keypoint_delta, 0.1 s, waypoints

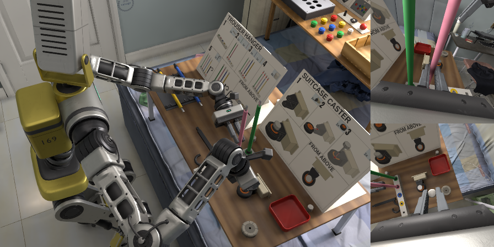R 197 930 576, 44 88 16, 33 0 -94, 19. L 193 1030 811, 36 31 -88, -93 0 -38, 13. Base. Camera 1455, 0 76 65, 100 0 0

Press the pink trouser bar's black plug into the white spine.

R500499500505500483493500518 L500498500509504505486504495 B500500500
